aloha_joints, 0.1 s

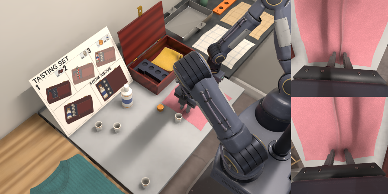R joints -2 39 8 119 -49 34 -36, 386 -148 13, 0 0 -100, 100 -3 0, 32. L joints -17 49 10 110 -45 39 -28, 392 31 13, 0 0 -100, -100 3 0, 22. Torso joints 496. Base. Camera 23 764 1149, 39 -47 -80, -76 -64 1
[-0.299, 0.860, 0.179, 1.924, -0.777, 0.676, -0.489, 0.20, -0.029, 0.688, 0.140, 2.085, -0.851, 0.597, -0.636, 0.29, 0.496, 0.000, 0.000, 0.000]

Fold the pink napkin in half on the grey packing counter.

[-0.295, 0.864, 0.179, 1.918, -0.777, 0.677, -0.493, 0.11, -0.033, 0.694, 0.136, 2.080, -0.855, 0.597, -0.631, 0.20, 0.496, 0.000, 0.000, 0.000]
